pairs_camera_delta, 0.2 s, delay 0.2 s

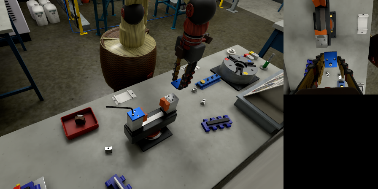R 153 -57 698, -6 68 73, -54 -64 55, 39. Camera 692, 7 -68 -73

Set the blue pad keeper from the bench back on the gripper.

position x=-38 y=+51 z=-37 rotation rx=+0.1 ry=-0.2 rz=+0.2 grip=-9
